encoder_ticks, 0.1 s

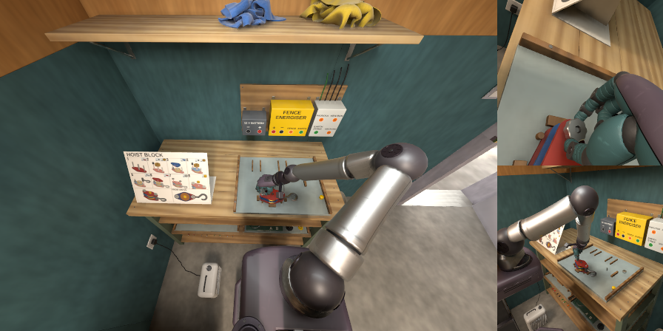R joints 42 65 47 111 -21 14 -69, 465 90 86, -1 0 -100, 32 95 0, 10, tips 15 29 124, 15 65 125, 7 44 64, -10 41 57, -22 41 52. Torso joints 824. Base. Camera 18 155 865, 63 2 -78, 3 -100 0
2529,2788,2587,3308,1811,2209,1267,10,15,29,124,15,65,125,7,44,64,-10,41,57,-22,41,52,824,0,0,2048

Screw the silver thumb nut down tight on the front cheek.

2450,2704,2488,3403,1929,1961,1426,0,16,39,121,17,56,122,6,44,63,-10,41,57,-21,41,52,824,0,0,2048
